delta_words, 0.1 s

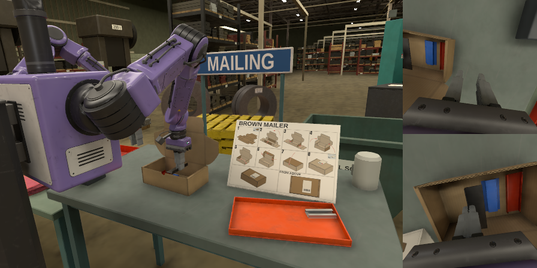R -103 397 960, 0 100 0, -83 0 55, 1. L -300 323 1079, 9 99 -6, -82 10 56, 30. Base. Camera 476, -1 27 96, 100 4 0

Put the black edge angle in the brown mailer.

R down 51 away 1 tipaway 1 close 1 L right 1 near 1 B500500500
